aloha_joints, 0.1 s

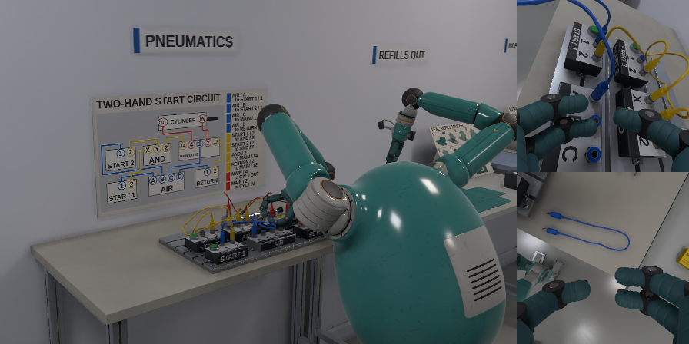R joints 92 130 -43 123 125 -85 88, 356 -389 1076, 25 9 -97, 49 -87 5, 22, tips 0 -20 130, 12 19 131, -12 18 130. L joints 149 22 -116 103 -72 102 103, 432 99 947, 25 78 -57, 93 -3 36, 18, tips 0 18 129, 12 -21 131, -12 -12 129. Torso joints 393. Base. Camera -800 1150 1489, 75 -62 -24, -63 -77 2
[2.603, 0.376, -2.016, 1.800, -1.255, 1.785, 1.805, 0.14, 0.000, 0.018, 0.129, 0.012, -0.021, 0.131, -0.012, -0.012, 0.129, 1.613, 2.270, -0.746, 2.144, 2.178, -1.490, 1.528, 0.17, 0.000, -0.020, 0.130, 0.012, 0.019, 0.131, -0.012, 0.018, 0.130, 0.393, 0.000, 0.000, 0.000]

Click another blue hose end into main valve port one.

[2.666, 0.378, -1.957, 1.790, -1.189, 1.843, 1.787, 0.17, 0.000, 0.020, 0.130, 0.012, -0.019, 0.131, -0.012, -0.017, 0.130, 1.633, 2.243, -0.779, 2.152, 2.181, -1.477, 1.345, 0.17, 0.000, -0.020, 0.130, 0.012, 0.019, 0.131, -0.012, 0.018, 0.130, 0.394, 0.000, 0.000, 0.000]
